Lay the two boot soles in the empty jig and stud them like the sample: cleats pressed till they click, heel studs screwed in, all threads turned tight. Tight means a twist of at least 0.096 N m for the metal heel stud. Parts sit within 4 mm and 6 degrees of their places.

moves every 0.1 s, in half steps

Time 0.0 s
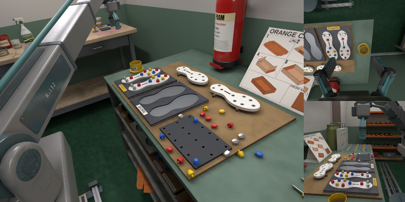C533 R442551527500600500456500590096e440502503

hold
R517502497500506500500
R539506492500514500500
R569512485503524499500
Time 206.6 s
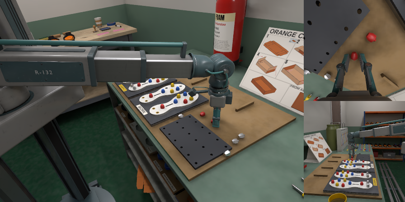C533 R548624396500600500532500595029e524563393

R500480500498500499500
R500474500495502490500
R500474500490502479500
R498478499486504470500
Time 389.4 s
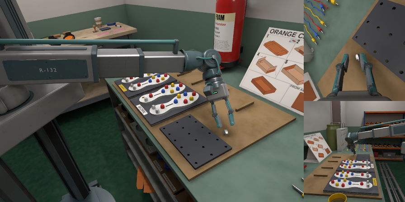C533 R552615382514582444415539536032e519565409

R499502497546566480500
R499500497547566483500
R499500497546568485500
R499500497544568488500
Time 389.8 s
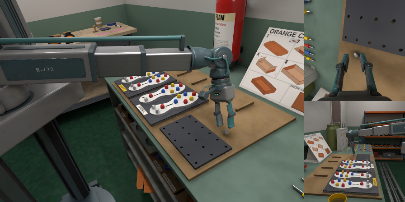C533 R551615381505594465442531575032e524559399

R501500498543568492500
R501500498542568494500
R501500498542570498500
R499500497542570501500
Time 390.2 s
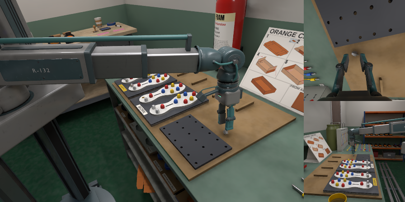C533 R552615381498599489479510597032e527556387

R501500498542570506500
R501500498541570507500
R501498498540570512500
R499498497539568513500
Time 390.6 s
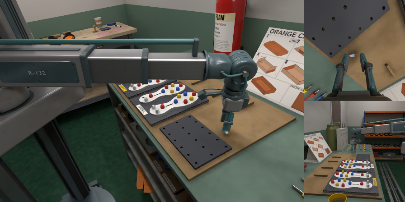C533 R552615381494599515521487597032e530556375

R501500498540566516500
R501500498540566519500
R501500498540564523500
R499498497540562526500
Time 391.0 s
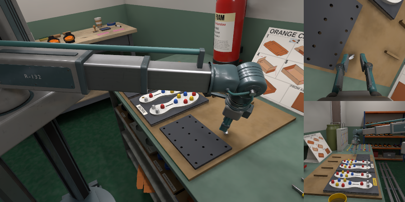C533 R552615380494591540558471576032e531559362

R501498498541560529500
R502498497541560532500
R502500497542558535500
R502500497543554537500
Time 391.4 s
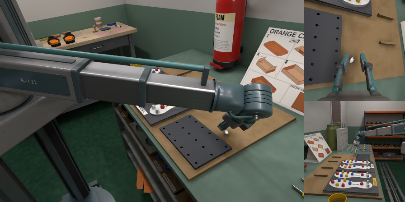C533 R552615380496577563586470542032e530565350

R502498497544552538500
R501498498543550540500
R502498497544546543500
R502500497544542543500
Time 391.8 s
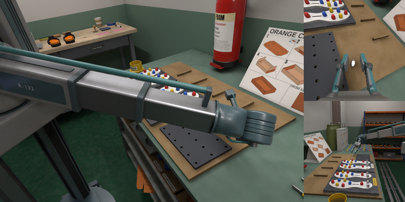C533 R552614380501558582599486509032e528574340

R503506492535532535500
R502512489522520524500
hold
hold
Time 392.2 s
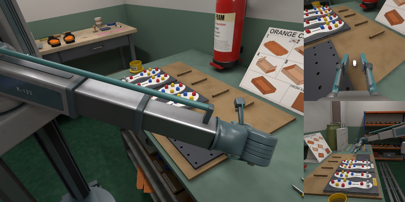C533 R553616378504547588600500496032e527582335

hold
hold
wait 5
R498518499500502500500
R499536497
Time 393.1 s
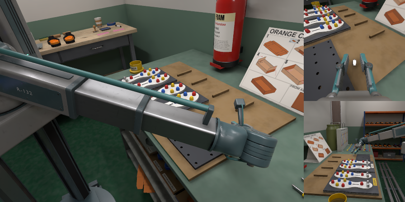C533 R553617378504547588600500496032e527583334

R499542497
R498534499
R500522500
R500516500
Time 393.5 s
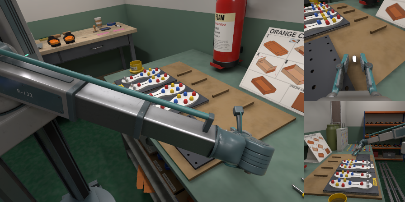C533 R553623378504547588600500495032e527588334

R500510500
hold
hold
R500502500500500500469
hold
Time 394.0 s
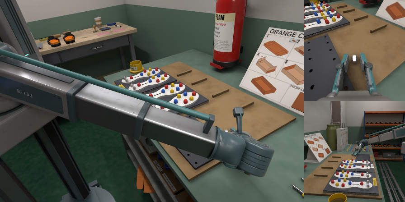C533 R553623378504547588600500495032e527589334

hold
hold
hold
hold
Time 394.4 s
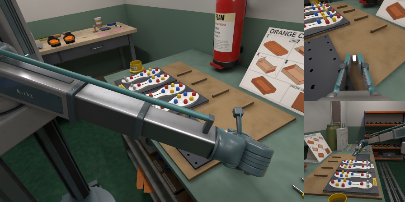C533 R552623378504547588600500495018e527589334

hold
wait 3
R502496501
R502488501499500497500
R497466505497492483500
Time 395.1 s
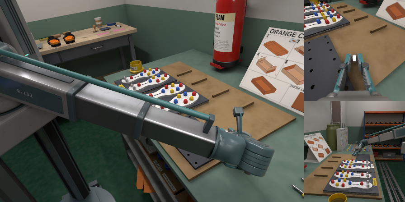C533 R553623378504547588600500495018e527589334

R488444511491480466500
R472428525485464442500
R458424539482450426500
R443432551480438418500
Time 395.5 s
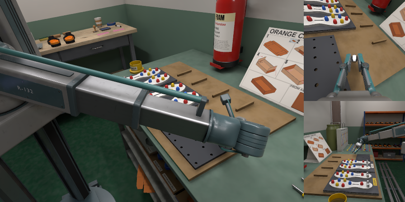C533 R549612381503552585595472514018e523576339

R433442562481432416500
R427452567483428417500
R422460571486426419500
R421468573486422422500
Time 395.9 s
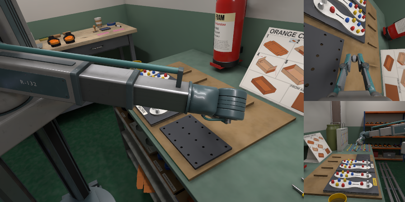C533 R537603392498561579557436552018e514564352

R421476573487420425500
R421482573490418427500
R421486573491416430500
R420490575494414432500
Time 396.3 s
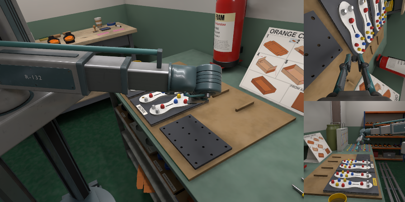C533 R525600404491569572504428569018e504556367

R420492575495412435500
R421494573497410438500
R421498573499408440500
R422504571501406443500
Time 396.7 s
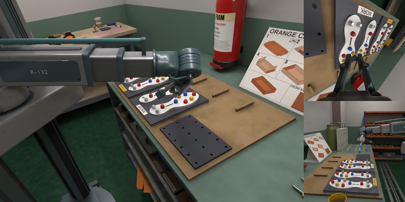C533 R511599416484576563443441557018e495552382

R422506571502404446500
R424510570504402450500
R424512570507402452500
R425518568508402455500
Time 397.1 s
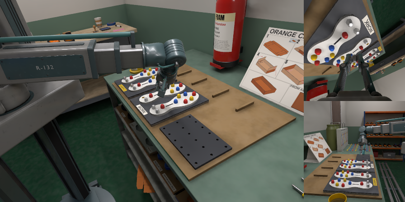C533 R496600430475583551405468504018e486550397

R427522567510400459500
R429528566510400463500
R432536563512400467500
R438546555510404473500
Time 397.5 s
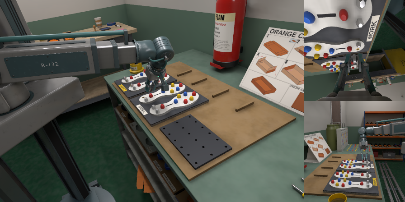C533 R484605442468587538415491448018e479552412

R449552545510412478500
R465550532507438490500
R481542518504466498500
R493526507
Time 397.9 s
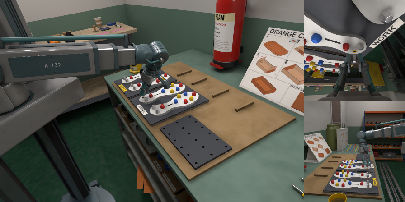C533 R477612448463588528442501419018e476558423

hold
hold
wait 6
R497502501
R494504501
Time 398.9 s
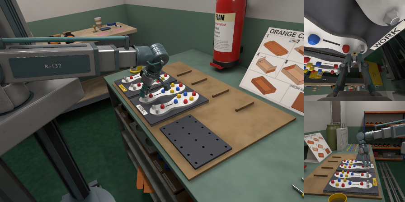C533 R476615448461588527444501417018e476560423

R494506501
R497506501
R500508500
R500508500
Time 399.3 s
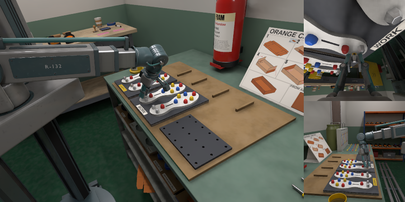C533 R476616449461588527444501417018e475561423

R500508500
R500508500
hold
hold
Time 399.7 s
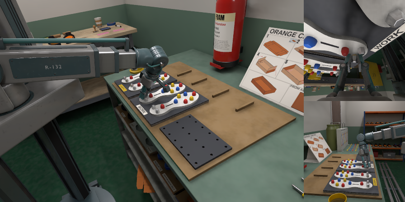C533 R476617449461588527444501417018e476562423

hold
R500502500500500500510
R500502500500500500505
hold
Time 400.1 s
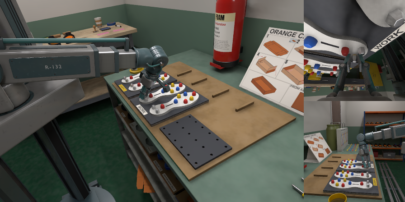C533 R476617449462588527444500417020e475561423

hold
R498500499496500495500
R497498501489500483500
R496496502481500474500
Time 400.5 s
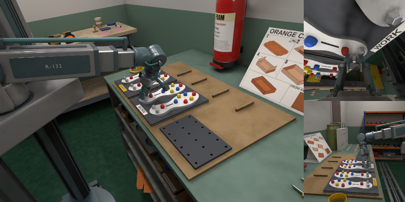C533 R476617449466591523444500417023e474561424

R495492504478500469500
R494494506477500466500
R494498506477500466500
R492502505477500466500
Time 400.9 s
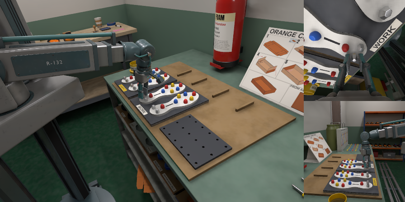C533 R474616449485598510444500417023e463556430

R493502503477500466500
R496502502480514472500
R497502501487542484500
R499502502494568494500
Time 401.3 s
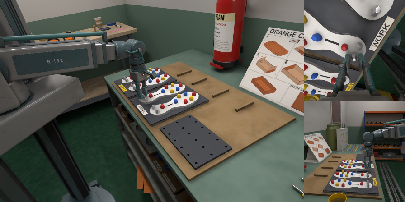C533 R474617450500600500433499426023e454555435

R500500500498582499500
R500500500500572500500
R500500500500544500500
R500500500500520500500
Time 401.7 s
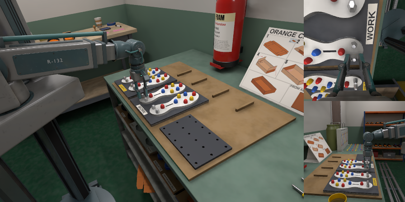C533 R474617450500600499411500455023e454555436

hold
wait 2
R500500500500500500477
hold
hold
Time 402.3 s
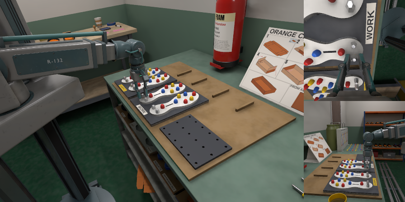C533 R474617450500600499410500456021e454555436

hold
hold
hold
R500500500500508500500
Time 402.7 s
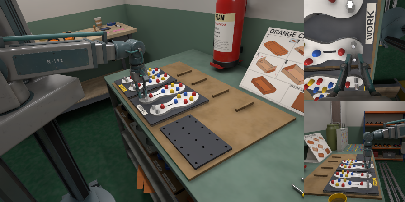C533 R474617450500600499410500456015e454555436

R500502500500524500500
R500502500500554500500
R500502500500590500500
R500502500500618500500
